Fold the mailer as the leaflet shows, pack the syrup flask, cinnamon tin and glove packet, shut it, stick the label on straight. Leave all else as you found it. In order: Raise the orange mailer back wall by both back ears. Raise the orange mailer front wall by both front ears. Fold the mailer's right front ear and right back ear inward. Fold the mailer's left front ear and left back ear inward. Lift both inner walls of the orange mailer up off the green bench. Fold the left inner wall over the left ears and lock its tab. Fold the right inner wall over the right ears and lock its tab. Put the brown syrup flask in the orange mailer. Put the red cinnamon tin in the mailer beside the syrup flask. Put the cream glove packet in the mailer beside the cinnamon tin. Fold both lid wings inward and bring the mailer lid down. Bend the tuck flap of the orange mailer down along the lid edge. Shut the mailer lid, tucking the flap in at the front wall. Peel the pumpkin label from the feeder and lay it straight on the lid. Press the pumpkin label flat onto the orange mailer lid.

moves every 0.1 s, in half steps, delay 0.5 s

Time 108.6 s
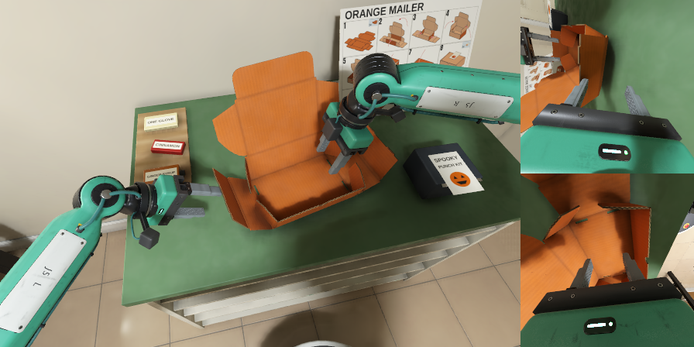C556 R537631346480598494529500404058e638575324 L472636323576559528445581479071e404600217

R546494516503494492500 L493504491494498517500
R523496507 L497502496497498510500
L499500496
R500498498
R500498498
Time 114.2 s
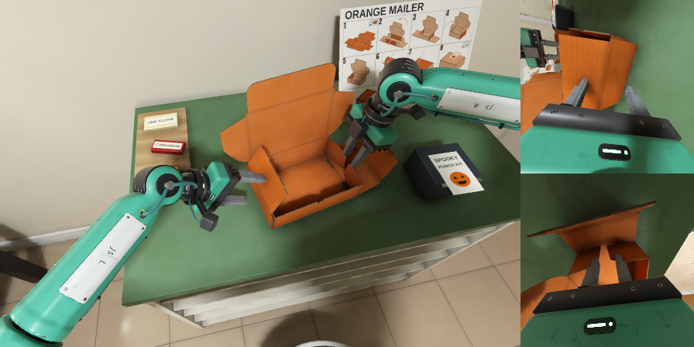C556 R554638352482598489534496406026e649578319 L495636331575559530446581478071e412603231

hold
R500510496496500500496 L513498506500500502497
R500514496494500497500 L527498511497500506494
R500512498 L533502512494500517500
L531508512488498531500
L527514509488494545500
L517520506491492555495
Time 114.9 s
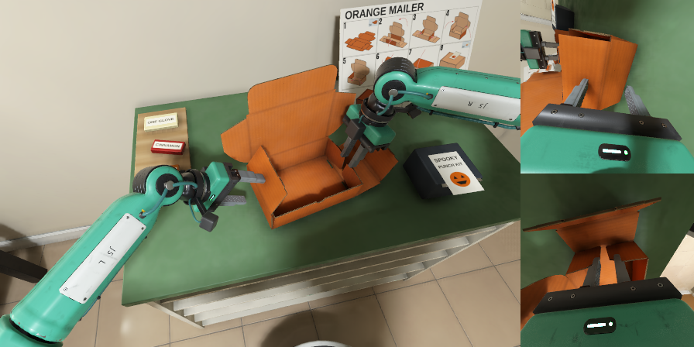C556 R553638352483598486537494407026e647578320 L495636331575559530446581478071e412603231

L510520503499488558500
L504520500509484560493
L500518500515484558500
L496518498519486559490
L489520495521490555481
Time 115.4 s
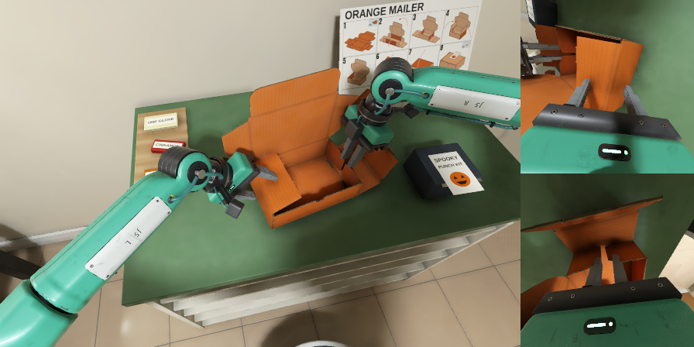C556 R553639351484597484537491407021e646578320 L502637334560575527430566472065e416596242

L485522492522494549490
L483524492516496536490
L479518491507498521466
L483510492501500510500
hold
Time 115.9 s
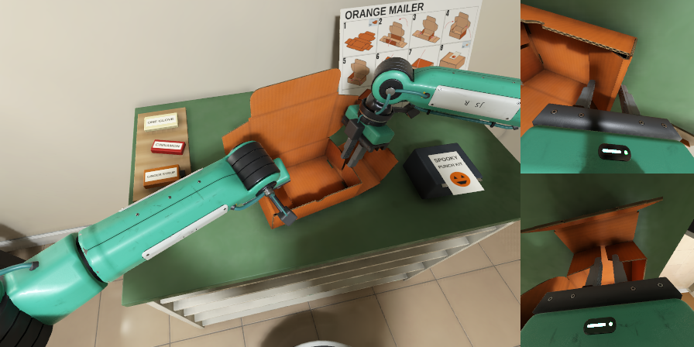C556 R553639352484597484537491407020e646578320 L503642334508592539410523464043e424584257

hold
L488514497
L490522497
L488530497
L488538497
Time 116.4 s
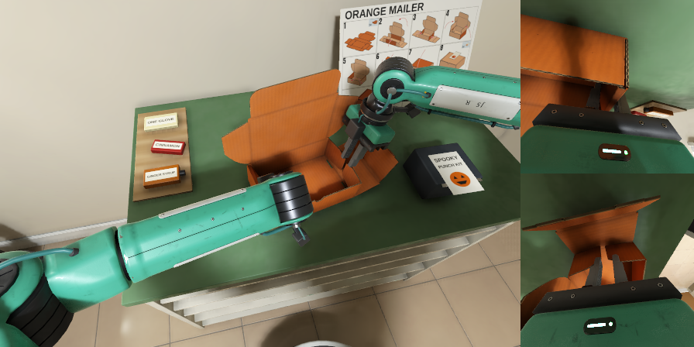C556 R554639352483597484537491407021e646578320 L501646333482584551407502463023e429583261

L489548495
L488554497
L489560495
L487560494490500503490
L487558494490500503490
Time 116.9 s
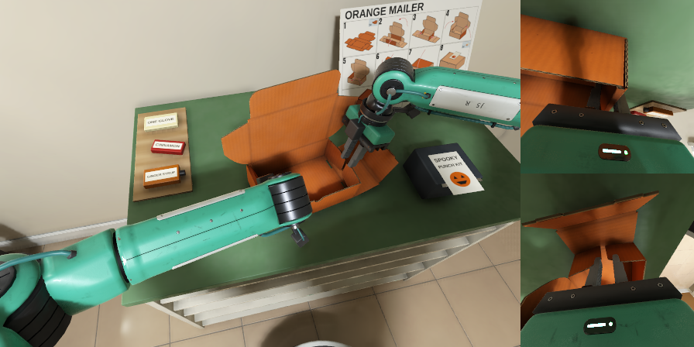C556 R554639352483597485537492407021e646578320 L500646333482584552407503463022e429583261

L487554494490498503490
L487552494
hold
hold
hold
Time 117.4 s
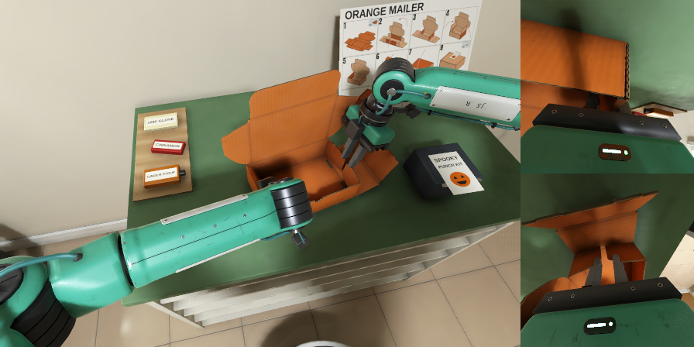C556 R554639352483597485537492407022e646578320 L501648333481583553407503463025e429585261

L485530492
L485514492
L487500492
L489488495
L493488495
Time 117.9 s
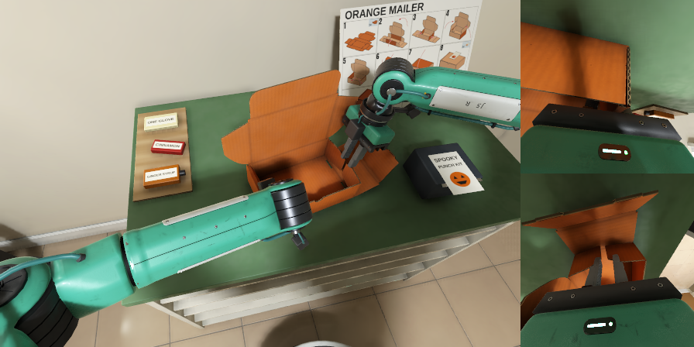C556 R554639352483597485537492407021e646578320 L501649333482583553407503463026e430585261

hold
L499498496
hold
hold
L498500498500500500490
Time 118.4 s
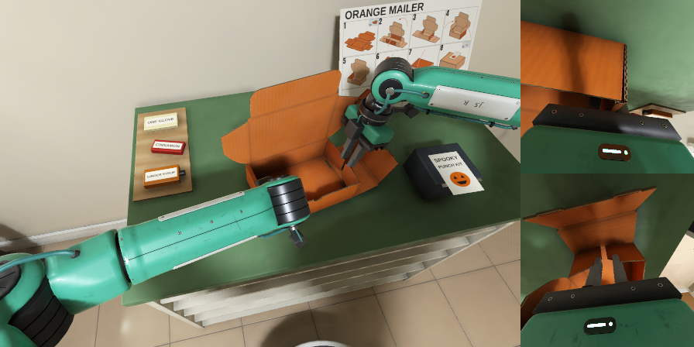C556 R553639352483597484537491407021e646578320 L499648333481584550407501463019e429584261

hold
hold
L500502498498500502493
L500500498498500502493
L502500498500500500494
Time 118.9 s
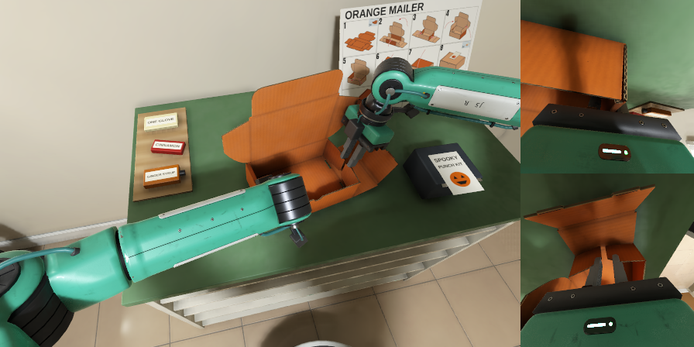C556 R553639352483597484537491407021e646578320 L499647333480585550407500462018e429583261

L504500500500500500495
L504508500500502500495
L504518499500502500495
L504522499500500498500
L502524498
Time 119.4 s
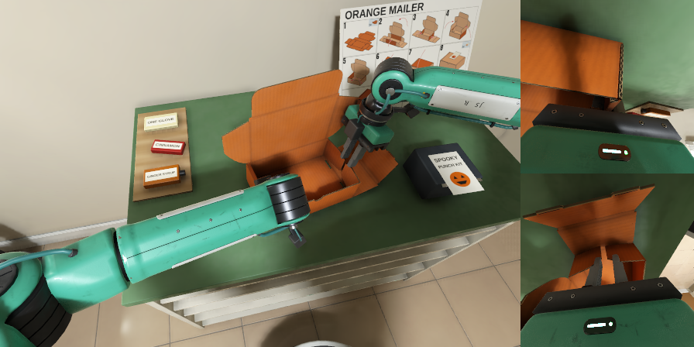C556 R553639352484597484537491407021e646578320 L498648332480585549407500462010e429583261

L502532498
L502538498500500500508
L502536498
hold
L502528502
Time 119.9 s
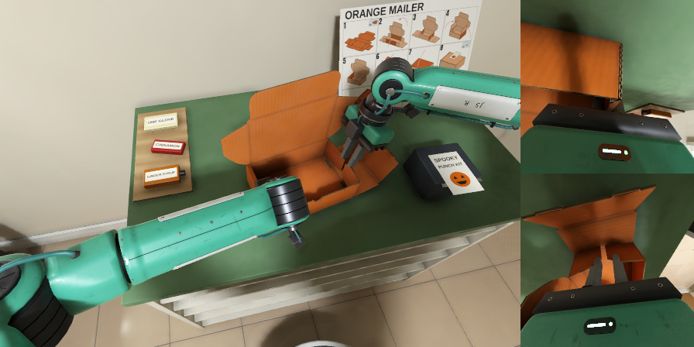C556 R553639352483597484537492407021e646578320 L499649333480585550407500463009e429584261

L502530502
L500534502
L500536502
hold
hold
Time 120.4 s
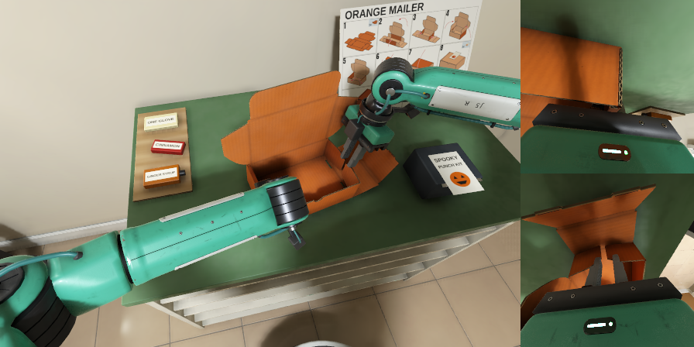C556 R553639352483597484537492407021e646578320 L499651332481586548407500463010e429585261

hold
R489508495506500503503 L500526502
R479506491513500506500 L500520502
R479506491 L500512500
R483506492504500500500 L500504500
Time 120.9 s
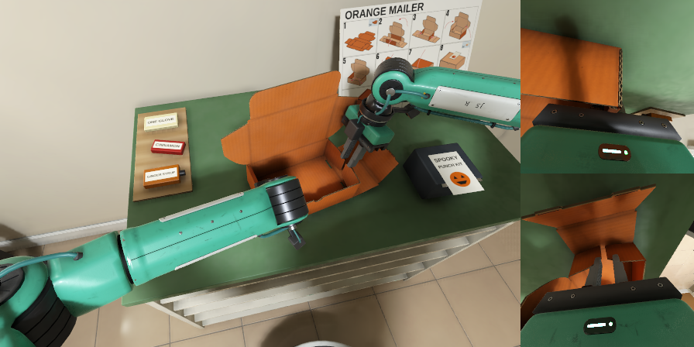C556 R553639352483597485537492407021e646578320 L499651332481586547407500463010e430585261

R489498495
R497486496500500498507
R502464498
R506446501502498496524e499470506
R518436504507498491500
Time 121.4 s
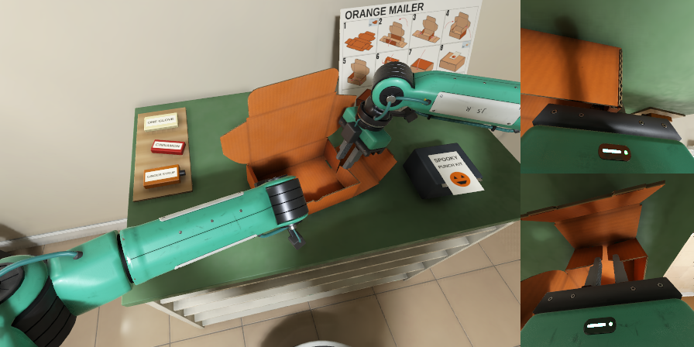C556 R550639351481598491537498407022e646579320 L499651332481586547407500463010e429585261

R529436510509492489509
R542452517512470498500
R554474523515444508500
R559488527516428516500
R559494525516420518500
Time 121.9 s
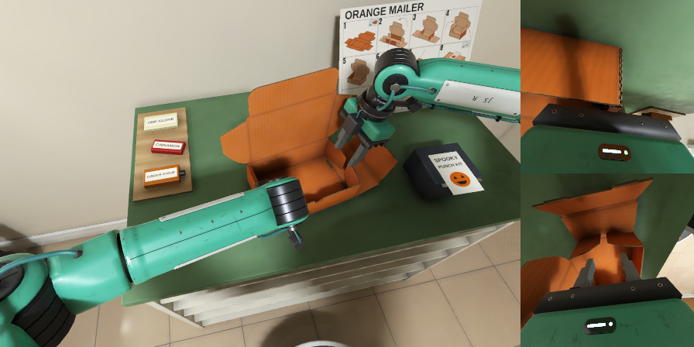C556 R550630351483598492538499407054e646575321 L499651332481586548407500463010e429585261

R559496525518416520500
R559500525518414520503
R559506525516414520500
R557516525516416520500e525504481
R552526522515422522500
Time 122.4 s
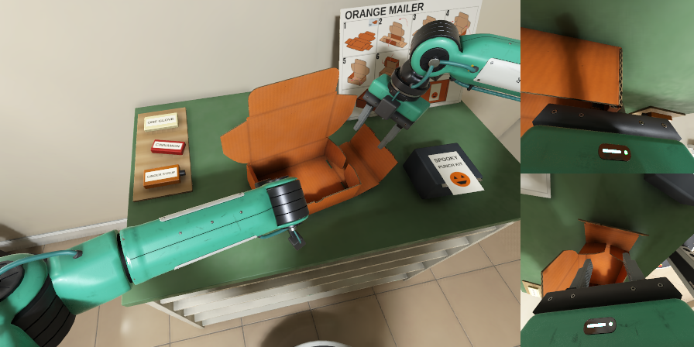C556 R563621357480598498573514433059e656570317 L499651332481586548407500463010e429585261

R542534519513432524500
R525560509505458529500
R498578498494484533504
R465560486490496531500
R437528474491500525505
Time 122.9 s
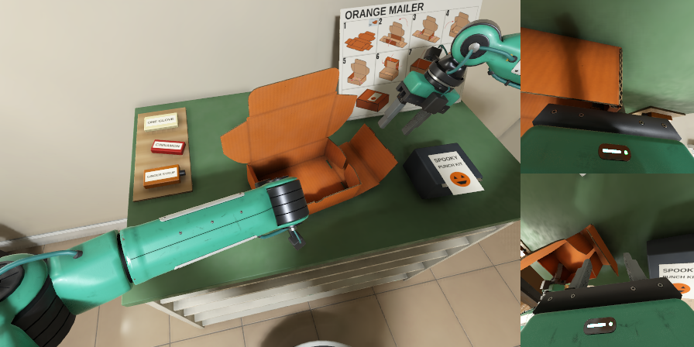C556 R580623364464593490593536508062e668571308 L499651332481586548407500463010e429585261

R422506466491500521500
R418498466492500519500
R421490468491500521500
R425484469491500525500e479520509
R427484469493500521500
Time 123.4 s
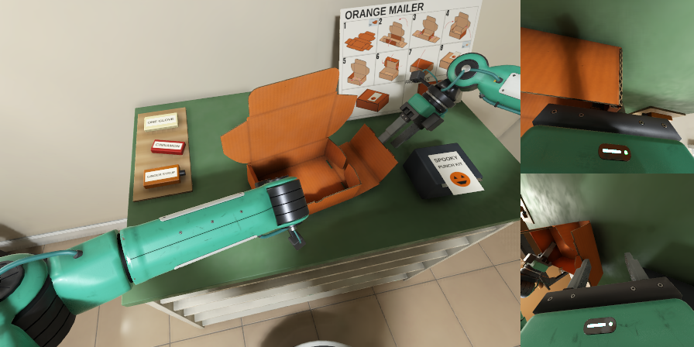C556 R579638364443579477574561530071e669580305 L499651332481586548407500463010e429585261

R429486469497500512495
R441498475503500492500
R456508480511500473495
R469516486521504460500
R483520490530508453497
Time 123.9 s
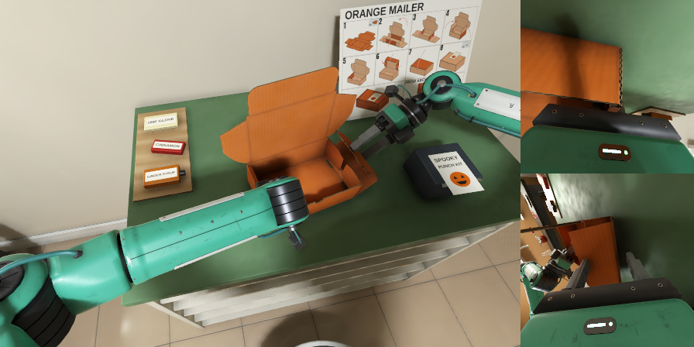C556 R558637356428564472559577523071e664587307 L499651332481586548407500463010e429585261

R491520495540514457500
R496518498547516463492
R500518498552514468500
R500518498554512472490
R508522503553510476490
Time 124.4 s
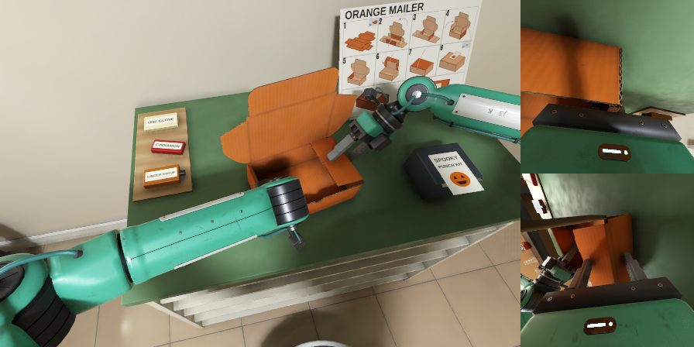C556 R546638351441579480573562530061e657585313 L499651332481586548407500463010e429585261

R512526503549508480490 L500506500
R519524506534504484475
R519520506519502490490
R512512503507500495490
R510508503500500496490
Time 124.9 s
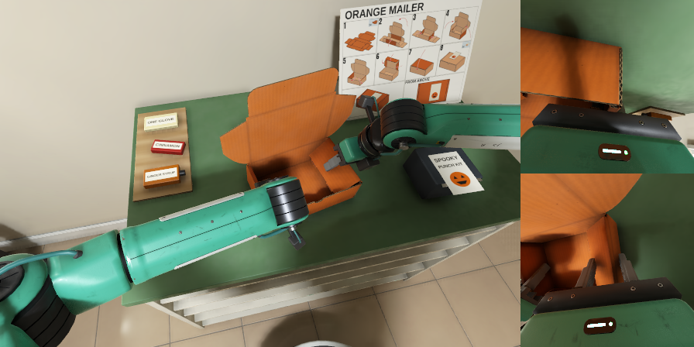C556 R546643351470591528591519537043e653578317 L499651332481586548407500463010e429585261

R508502503500500498479
hold
R504504500
R502504500498502498500
R502506500
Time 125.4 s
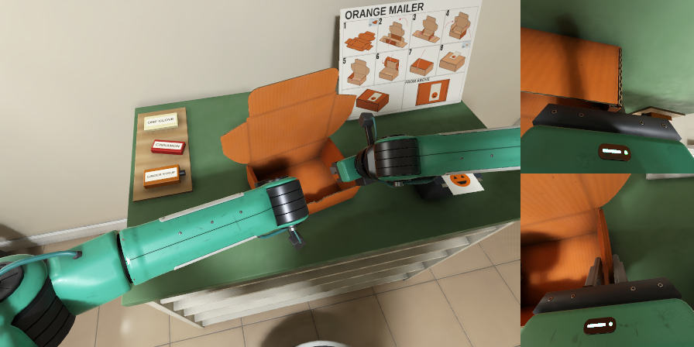C556 R549647352479584549593501538017e651581317 L499651332481586548407500463010e429585261

R502510500
R502516500
R500522500
R500530500
R500538500500500498508
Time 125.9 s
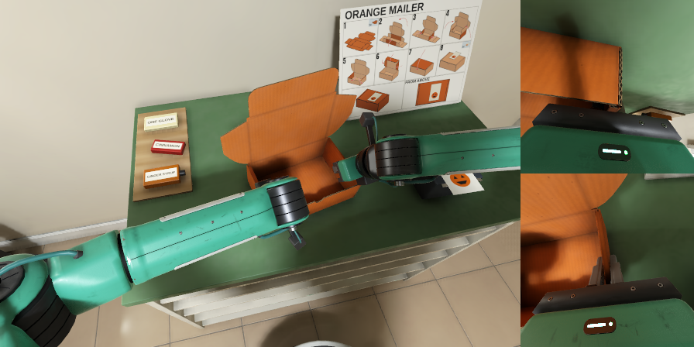C556 R550647352479585549593501537011e651581317 L499651332481586548407500463010e429585261

R500544500
R498538500
R498532502
R498532502
R498532504
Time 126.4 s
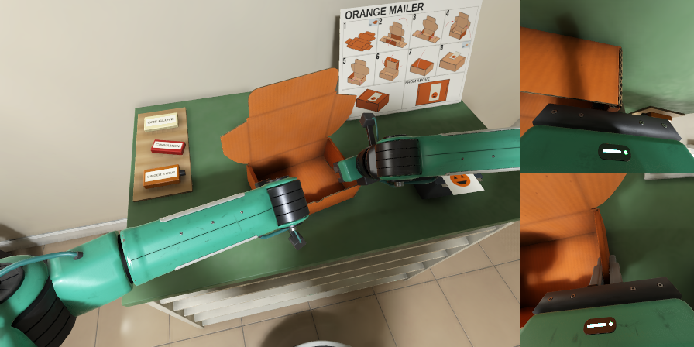C556 R550648352480584550593500538010e651582317 L499651332481586548407500463010e429585261

R498532504
R498532504
hold
hold
R498510504504500502514 L498498500502500502514
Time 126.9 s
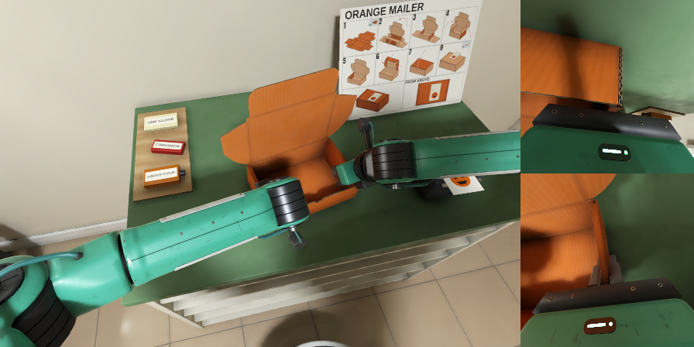C556 R550651352481586548593500537011e650583317 L499651332481585548407500463010e429585261

R498492504504500502518 L498492500502500502519
R498488504 L498490500
L498492498504500500500
hold
R502492496502500500503 L500494496502500500503
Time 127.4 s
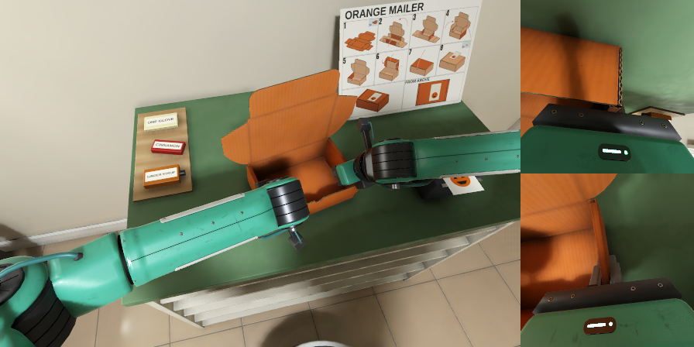C556 R550652352481586547593500537010e650583317 L499651332481586548407500463010e429585261

R503478494 L503480492
R505460489502500500505 L504458486500500500504
R509430479 L505428476
R511406473500502500500 L506406470
R517402474496508501500e514454500 L496402469497492496500
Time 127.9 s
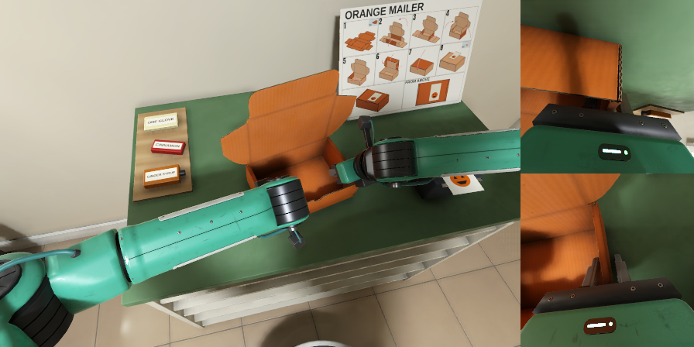C556 R550650352480585549593500538031e651583317 L499649332480585549407500463032e429584261

R523412479490518503500e514456498 L478416469493478491508e481470492
R540434489479542507500 L444446467484456484500e473494476
R557456495468566514503 L414474465477436475506e459504461
R566472500464580518500 L396490463474422469500e450512447
R570478501460584517500 L392496460472416466506
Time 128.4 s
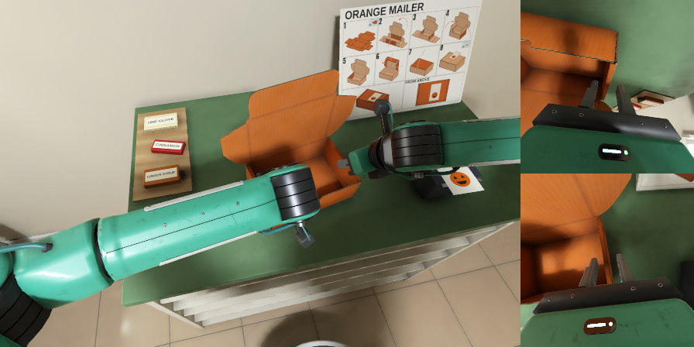C556 R553633348480585549593500536036e655577316 L500632327480585549407500462036e427576261

R570478501458588517500 L394506461474418465500
R569478498458588517504 L398516463482422464505
R567478498458586517500 L404530464492428465500
R563478500462582517500e534488472 L408542464498430464505
R546482500470564512500 L411546469502432464500
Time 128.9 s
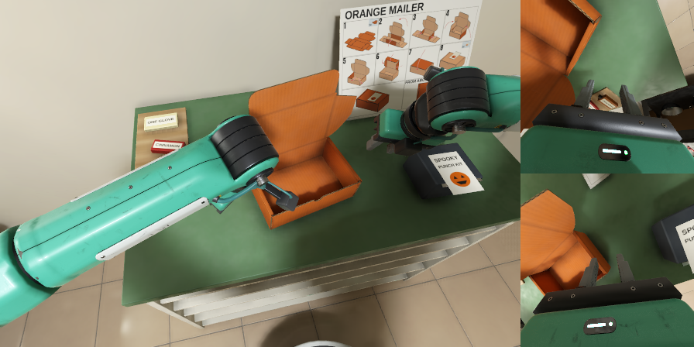C556 R567619346493594533597514481036e661569313 L480621318481596520442506419056e417574253

R530486500481542508500 L415546471504436466500
R514494500489522505500 L432536478503450474500
R504498499 L455522486502466484500
L479510493501484492500
L494502497500496498503
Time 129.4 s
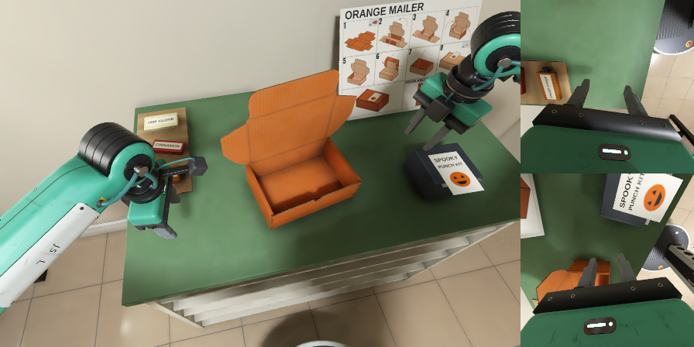C556 R585613347490600500550505413040e672567305 L453629309510599505512503401065e402581228

L502500498
R500498498
hold
hold
L500498498
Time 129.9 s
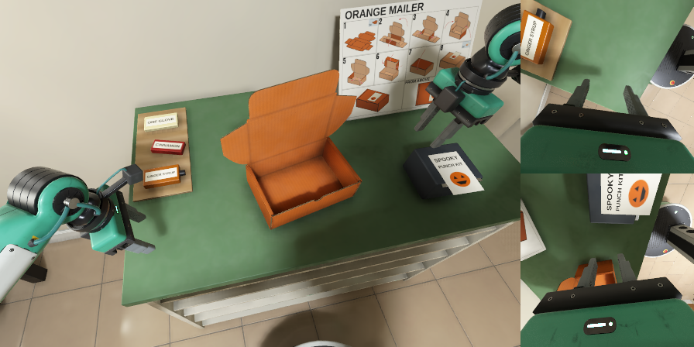C556 R588612347487599495537500407040e675566303 L439636305525596512545500411065e396585209

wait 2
B502503496
B509511486
B520522473
B529532461
B535539452
B537542449
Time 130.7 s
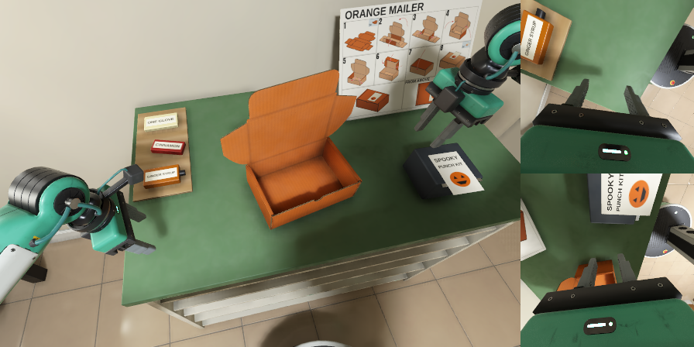C556 R588612347487599495537500407040e675566303 L440636305525596512545500411068e396585209

B536541450
B531535456
B524527465
B515517479
hold
